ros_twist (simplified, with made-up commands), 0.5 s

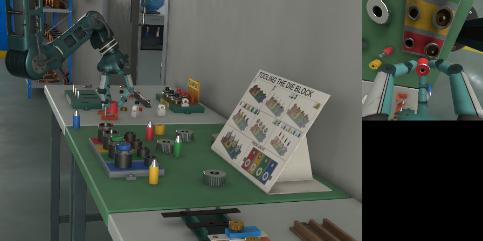R 350 148 929, 0 1 -100, -96 29 0, 27, tips 0 -22 152, 19 11 151, -19 11 151. Base. Camera -14 -1561 1296, 32 92 -23, 95 -31 6

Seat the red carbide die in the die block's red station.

twist: {linear: {x: -0.035, y: -0.045, z: -0.028}, angular: {x: -0.01, y: 0.00, z: -0.03}}
gripper: {position: 0.013}
thumb: {thumb_x: 0.000, thumb_y: 0.000, thumb_z: 0.000}
index: {index_x: 0.000, index_y: 0.000, index_z: 0.000}
middle: {middle_x: 0.000, middle_y: 0.000, middle_z: 0.000}
cmd_vel: {linear: {x: 0.000, y: 0.000}, angular: {z: 0.000}}
